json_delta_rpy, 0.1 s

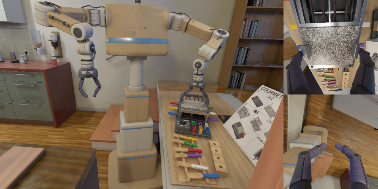R 330 -294 228, 0 0 -100, 7 -100 0, 23, tips 0 -20 146, 0 20 146. L 310 323 144, -1 1 -100, 43 90 1, 126, tips 0 80 142, 0 -81 142. Base. Camera 1102 -177 515, -92 19 -35, 19 98 3

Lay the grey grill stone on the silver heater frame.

{"left": {"position": {"x": 0.3, "y": 0.4, "z": -1.8}, "index": {"index_x": 0.0, "index_y": -0.9, "index_z": 0.0}}}
